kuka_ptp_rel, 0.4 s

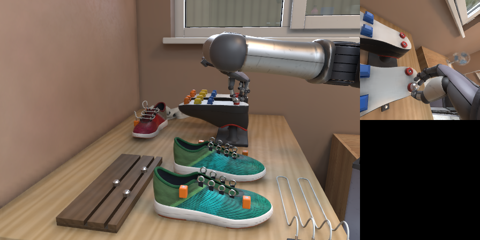R joints 97 27 -95 113 52 -70 61, -1 -508 172, 1 0 -100, -96 27 0, 18, tips 8 25 104, 21 55 105, 5 55 105, -8 36 47. Torso joints 747. Base. Camera 855 112 382, -66 -70 -27, -73 68 0

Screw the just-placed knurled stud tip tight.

PTP_REL {A1 20.84, A2 -5.98, A3 -0.15, A4 14.02, A5 18.02, A6 30.38, A7 -53.05}
GRIP(12.6)
SET_thumb({thumb_x 3.4, thumb_y 6.3, thumb_z 0.0})
SET_index({index_x -1.0, index_y -4.5, index_z 0.0})
SET_middle({middle_x 0.0, middle_y -4.5, middle_z 0.0})
SET_ring({ring_x 0.0, ring_y -2.2, ring_z 7.0})
